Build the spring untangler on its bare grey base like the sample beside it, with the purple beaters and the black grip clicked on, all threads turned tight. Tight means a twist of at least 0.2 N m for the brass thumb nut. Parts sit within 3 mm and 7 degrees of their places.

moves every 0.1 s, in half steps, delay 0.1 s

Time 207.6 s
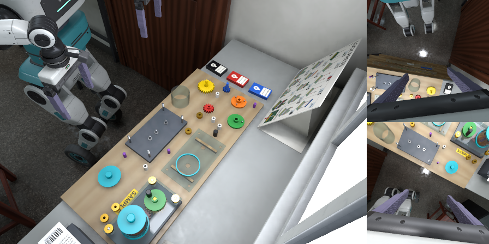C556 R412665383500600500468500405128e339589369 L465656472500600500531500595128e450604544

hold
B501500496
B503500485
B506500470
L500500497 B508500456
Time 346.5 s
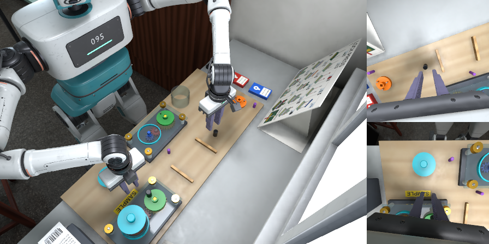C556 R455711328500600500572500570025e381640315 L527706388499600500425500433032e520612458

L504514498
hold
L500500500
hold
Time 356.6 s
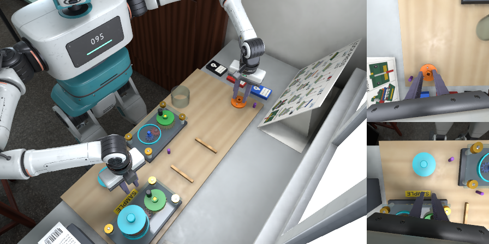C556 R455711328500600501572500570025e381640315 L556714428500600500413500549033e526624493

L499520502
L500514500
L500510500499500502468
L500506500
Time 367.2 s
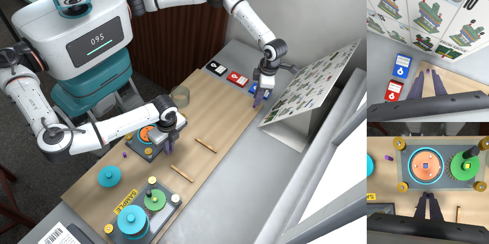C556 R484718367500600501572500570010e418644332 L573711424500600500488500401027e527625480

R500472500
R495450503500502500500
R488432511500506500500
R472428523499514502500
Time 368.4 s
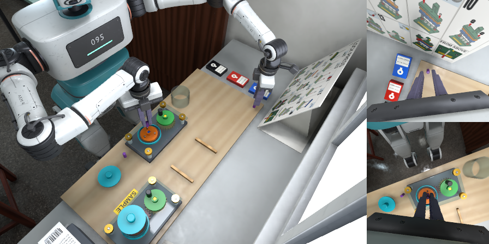C556 R464698384501600500592499540010e414633328 L573711424500600500488500401027e527625480

R497516503
R500512500
R500510500
R500508500497500500500
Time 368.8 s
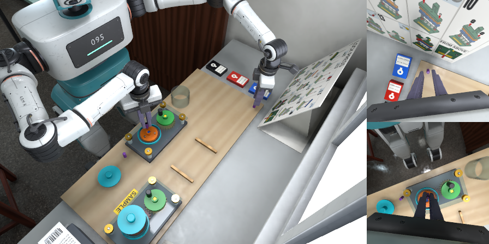C556 R463702385500600500592500539010e414635328 L573711424500600500488500401027e527625480

R500508500496500499500
R500512500494500498500
R500516500493500496500
L501502498
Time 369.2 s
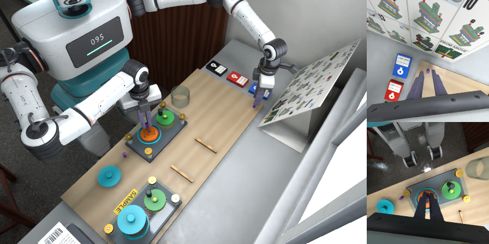C556 R463702385502600497592500539010e415635329 L573711424500600500488500401027e527625480

hold
hold
hold
R498504499
R498494499
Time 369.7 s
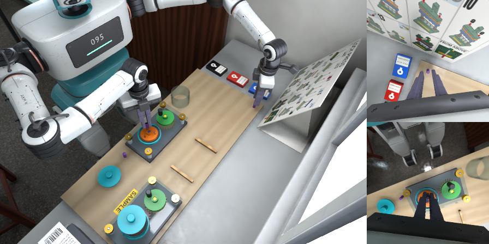C556 R463702385502600495592500539010e416634329 L573711424500600500488500401027e527626480

R500492500505500504500
R502496501509500505500
R502502501507500504500
R501506498
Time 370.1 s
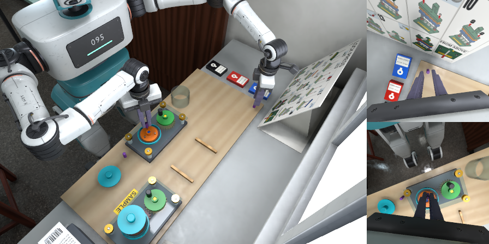C556 R463701385500600499592500539010e415634328 L573711424500600500488500401027e527626480

R500508500498500499500
R500510500495500496500
R500510500493500496500
R500514500494500498500
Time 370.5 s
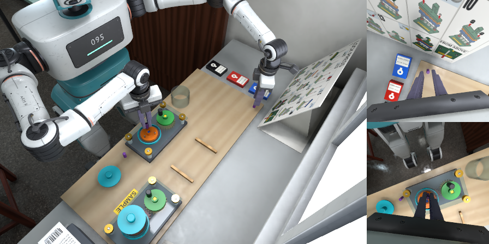C556 R463702385501600499592500539010e415635328 L573711424500600500488500401027e527626480

R500512500496500499500
hold
R500510500
hold
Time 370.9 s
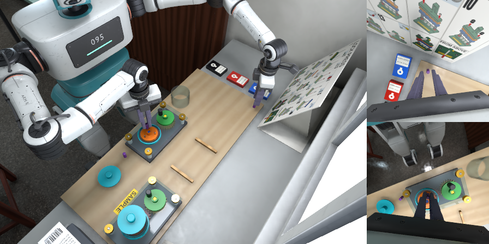C556 R463703385502600495592500539010e416635329 L573711424500600500488500401027e527626480

hold
R500518500498500499500
R500526500496500499500
R500532500
R500536500
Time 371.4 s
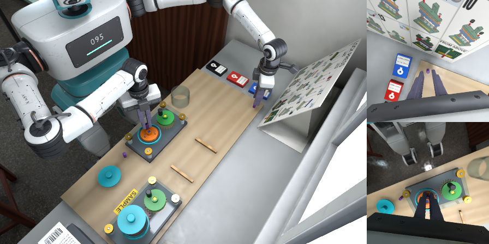C556 R463704385503600493592500539010e417634330 L573711424500600500488500401027e527625480

R500536500
R500526500
R500516500504500501500
R500504500506500502500
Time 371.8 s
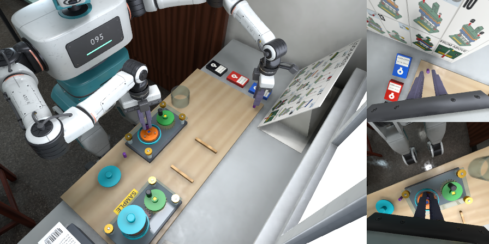C556 R463705385503600493592500539010e417635330 L573711424500600500488500401027e527626480

R500496500509500505500
R501490498512500505500
R501486498509500502500
R500488500
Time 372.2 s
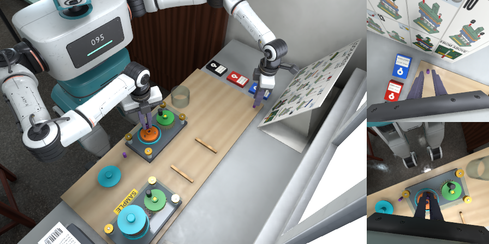C556 R464703385500600500592500539010e415636328 L573711424500600500488500401027e527626480

hold
R500498500
hold
hold
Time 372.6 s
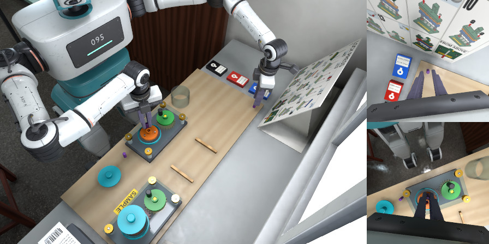C556 R463702385500600500592500539010e414635328 L573711424500600500488500401027e527626480

R500504500 L498512499
R500508500 L498522499
R500510500 L500526500
R500508500 L500522500
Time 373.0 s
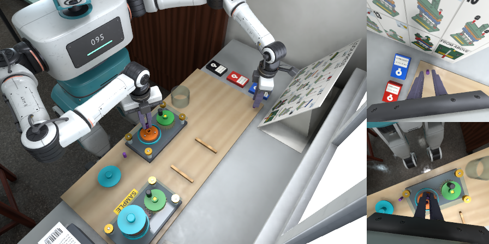C556 R463703385500600500592500539010e414636328 L573714423500600500488500401027e527627480

R500506500 L500518500
R500506500 L500512500
L500506500
hold
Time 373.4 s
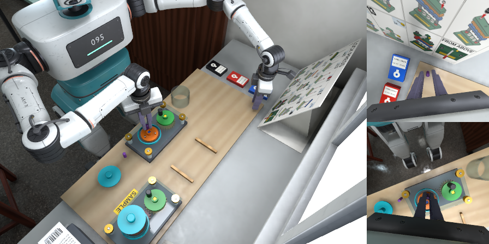C556 R463704385500600500592500539010e414637328 L573718423500600500488500401027e528629479

hold
R500502500502500501512 L500500500500500500474
hold
hold
hold
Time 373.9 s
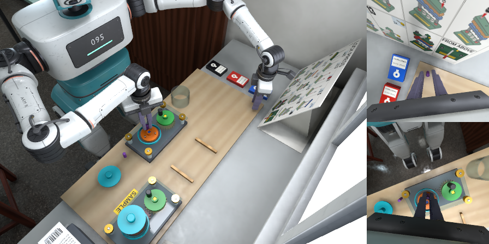C556 R464704385500600500592500539010e414637328 L573718423500600500488500401023e528629479

hold
hold
R498492499 L500492500
R498476499 L498478499
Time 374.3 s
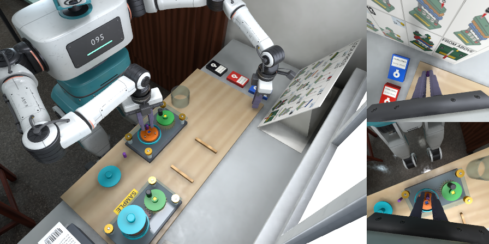C556 R463705385500600501592500539022e414637328 L573717423500600500488500401011e528629479

R498458499500498500504 L480462490
R497440497 L452450479e495462514
R483440477500494500500 L431448469e492456515
R463458451500484500500 L420456464e492462509
